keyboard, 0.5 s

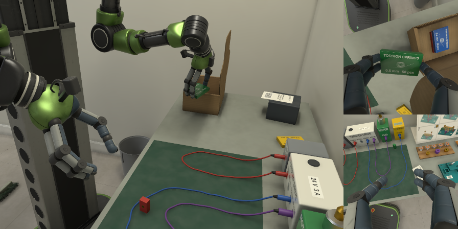R -123 292 404, 66 71 -26, -36 -1 -93, 56, tips 0 -37 145, 12 36 147, -12 36 147. L 103 376 952, -6 99 14, 62 -7 78, 79, tips 0 48 145, 12 -48 146, -12 -48 147. Base. Camera 504, 1 45 89, 100 -2 0

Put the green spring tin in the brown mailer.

L> d28 w116 k5 q16 l4 x14
